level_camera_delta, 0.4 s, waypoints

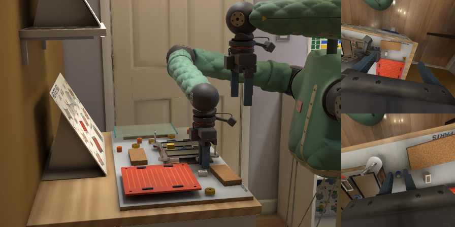R 98 473 1321, 0 100 1, 20 0 -98, 29. L 188 241 1198, 0 100 0, 14 0 -99, 110. Base. Camera 501, 0 23 97, 100 1 0

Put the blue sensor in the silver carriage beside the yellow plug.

R500501500500500501471 L500500500500500500438
